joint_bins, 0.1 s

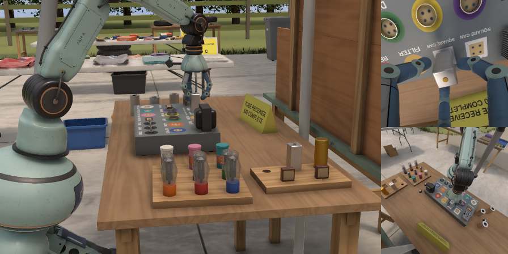R joints -27 16 92 -5 62 -14, 434 222 128, -1 1 -100, 73 68 -1, 44, tips 0 -31 146, 26 15 146, -26 15 146. Torso joints 148. Base. Camera 188 -1429 459, 13 96 -26, 99 -14 -2

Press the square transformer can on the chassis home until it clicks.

128 127 127 128 130 128 88 128 128 128 128 129 129 127 128 129 128 128 128 128
